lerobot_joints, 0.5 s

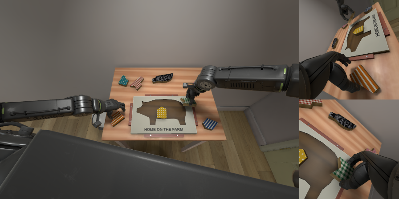R joints 93 34 -123 102 72 -54 70, 467 -127 80, -43 -4 -90, 90 9 -43, 47, tips 13 9 105, 20 69 105, 5 69 105, -9 36 47, -18 35 43. L joints 11 80 -57 131 32 -31 28, 329 235 48, -1 0 -100, -76 65 0, 60, tips 12 -3 104, 20 -76 105, 6 -75 105, -8 -34 56, -18 -33 50. Torso joints 756. Base. Head 12 60. Camera 118 15 630, 49 10 -87, 21 -98 0
{"right_j1.pos": 92.6, "right_j2.pos": 34.3, "right_j3.pos": -122.8, "right_j4.pos": 102.5, "right_j5.pos": 72.0, "right_j6.pos": -54.3, "right_j7.pos": 70.2, "right_grip.pos": 58, "right_thumb_x.pos": 12.6, "right_thumb_y.pos": 9.3, "right_thumb_z.pos": 104.6, "right_index_x.pos": 19.9, "right_index_y.pos": 68.6, "right_index_z.pos": 105.2, "right_middle_x.pos": 5.5, "right_middle_y.pos": 68.8, "right_middle_z.pos": 105.1, "right_ring_x.pos": -8.7, "right_ring_y.pos": 35.6, "right_ring_z.pos": 47.0, "right_little_x.pos": -18.3, "right_little_y.pos": 34.8, "right_little_z.pos": 43.1, "left_j1.pos": 11.4, "left_j2.pos": 80.0, "left_j3.pos": -56.8, "left_j4.pos": 130.9, "left_j5.pos": 31.6, "left_j6.pos": -30.6, "left_j7.pos": 28.5, "left_grip.pos": 75, "left_thumb_x.pos": 12.5, "left_thumb_y.pos": -2.6, "left_thumb_z.pos": 104.5, "left_index_x.pos": 20.1, "left_index_y.pos": -75.9, "left_index_z.pos": 105.4, "left_middle_x.pos": 5.8, "left_middle_y.pos": -75.4, "left_middle_z.pos": 105.3, "left_ring_x.pos": -8.4, "left_ring_y.pos": -34.2, "left_ring_z.pos": 55.5, "left_little_x.pos": -18.4, "left_little_y.pos": -32.9, "left_little_z.pos": 49.5, "t1.pos": 756.2, "forward.pos": 0.0, "left.pos": 0.0, "turn_left.pos": 0.0, "pan.pos": 12.0, "tilt.pos": 59.9}

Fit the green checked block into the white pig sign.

{"right_j1.pos": 91.8, "right_j2.pos": 25.8, "right_j3.pos": -122.0, "right_j4.pos": 99.7, "right_j5.pos": 77.3, "right_j6.pos": -45.9, "right_j7.pos": 31.7, "right_grip.pos": 40, "right_thumb_x.pos": 13.5, "right_thumb_y.pos": 25.3, "right_thumb_z.pos": 102.6, "right_index_x.pos": 19.1, "right_index_y.pos": 60.0, "right_index_z.pos": 104.3, "right_middle_x.pos": 5.2, "right_middle_y.pos": 61.3, "right_middle_z.pos": 103.2, "right_ring_x.pos": -9.1, "right_ring_y.pos": 36.0, "right_ring_z.pos": 46.6, "right_little_x.pos": -18.0, "right_little_y.pos": 34.8, "right_little_z.pos": 43.1, "left_j1.pos": 9.3, "left_j2.pos": 81.5, "left_j3.pos": -56.5, "left_j4.pos": 130.2, "left_j5.pos": 28.6, "left_j6.pos": -28.7, "left_j7.pos": 31.9, "left_grip.pos": 76, "left_thumb_x.pos": 12.5, "left_thumb_y.pos": -2.9, "left_thumb_z.pos": 104.5, "left_index_x.pos": 20.1, "left_index_y.pos": -76.5, "left_index_z.pos": 105.4, "left_middle_x.pos": 5.8, "left_middle_y.pos": -75.6, "left_middle_z.pos": 105.4, "left_ring_x.pos": -8.4, "left_ring_y.pos": -34.2, "left_ring_z.pos": 55.6, "left_little_x.pos": -18.2, "left_little_y.pos": -32.9, "left_little_z.pos": 49.4, "t1.pos": 756.1, "forward.pos": 0.0, "left.pos": -0.2, "turn_left.pos": 0.0, "pan.pos": 12.1, "tilt.pos": 59.9}
